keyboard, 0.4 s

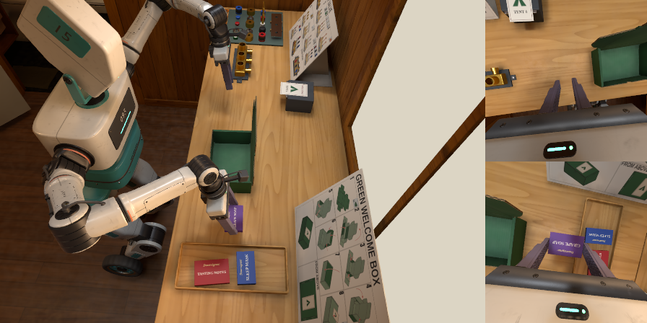R -6 915 448, 28 96 -1, -1 -1 -100, 84. L -29 846 971, 17 98 -9, -4 -9 -100, 30. Base. Camera 1029, 2 81 58, 100 -2 0

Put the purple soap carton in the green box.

R> a13 r3 w93 x10
